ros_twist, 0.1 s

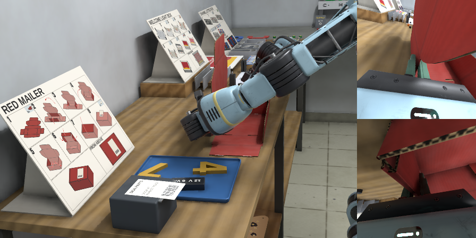R 486 -92 41, 52 5 -85, -5 100 2, 15. L 523 115 53, -7 -98 -21, -100 7 -1, 7. Base. Camera 165 1534 541, 31 -90 -31, -95 -31 -6

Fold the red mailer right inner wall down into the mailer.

right_twist: {linear: {x: -0.004, y: -0.032, z: -0.007}, angular: {x: 0.00, y: 0.00, z: 0.04}}
right_gripper: {position: 0.000}
left_twist: {linear: {x: 0.000, y: 0.000, z: 0.000}, angular: {x: 0.00, y: 0.00, z: 0.00}}
left_gripper: {position: 0.004}
cmd_vel: {linear: {x: 0.000, y: 0.000}, angular: {z: 0.00}}
